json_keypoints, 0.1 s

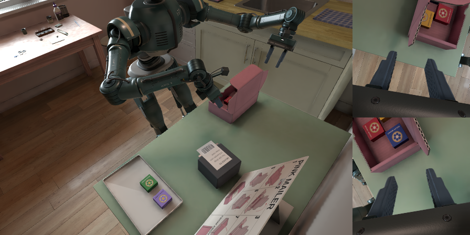R 507 -121 165, 12 44 -89, 95 -31 -3, 44. L 551 239 188, -2 -46 -89, -100 -8 6, 44. Base. Camera 915 -695 783, -53 46 -71, 70 71 -7
{"right": {"points": [492.6, -173.7, 272.0, 476.1, -110.7, 166.2, 537.5, -130.5, 164.5]}, "left": {"points": [552.9, 294.3, 294.8, 519.3, 236.4, 190.2, 582.6, 241.4, 186.5]}, "base": [0.0, 0.0, 0.000]}

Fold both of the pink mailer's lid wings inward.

{"right": {"points": [524.2, -181.0, 287.6, 500.9, -121.3, 181.2, 564.7, -130.7, 181.5]}, "left": {"points": [552.9, 294.3, 295.0, 519.2, 236.4, 190.5, 582.6, 241.3, 186.8]}, "base": [0.0, -0.1, 0.000]}
